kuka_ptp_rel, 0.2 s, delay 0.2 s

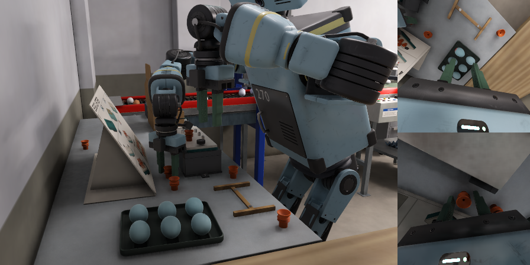R joints 113 -2 -111 75 -83 70 37, 482 60 23, 0 0 -100, -62 78 0, 44. L joints 116 61 -75 114 101 -107 -103, 423 307 239, -1 0 -100, -38 93 0, 38. Torso joints 454. Base. Camera 643 988 404, -26 -93 -27, -96 28 -2

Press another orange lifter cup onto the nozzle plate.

R: GRIP(4.1)
